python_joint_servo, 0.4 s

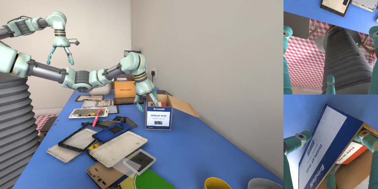R joints 62 18 58 73 100 120 130, 502 -660 58, 24 -26 -94, 42 -84 34, 80, tips 0 -48 146, 42 24 147, -41 25 147. L joints 111 3 -89 85 -107 115 -45, 447 -69 247, 0 0 -100, 0 -100 0, 142, tips 0 82 147, 71 -41 147, -71 -41 147. Torso joints 257. Camera -123 -972 340, 82 49 -30, 51 -86 2
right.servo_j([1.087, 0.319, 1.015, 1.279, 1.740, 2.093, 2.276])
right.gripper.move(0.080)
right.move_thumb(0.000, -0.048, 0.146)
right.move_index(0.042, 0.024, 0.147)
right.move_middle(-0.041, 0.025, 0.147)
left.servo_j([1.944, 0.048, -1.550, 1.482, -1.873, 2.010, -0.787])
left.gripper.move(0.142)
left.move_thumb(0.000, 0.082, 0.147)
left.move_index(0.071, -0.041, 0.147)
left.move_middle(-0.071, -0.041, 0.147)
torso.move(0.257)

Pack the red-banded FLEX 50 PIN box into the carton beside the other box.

right.servo_j([1.086, 0.320, 1.017, 1.276, 1.744, 2.091, 2.278])
right.gripper.move(0.078)
right.move_thumb(0.000, -0.054, 0.146)
right.move_index(0.035, 0.027, 0.147)
right.move_middle(-0.037, 0.026, 0.147)
left.servo_j([1.944, 0.047, -1.551, 1.480, -1.873, 2.010, -0.788])
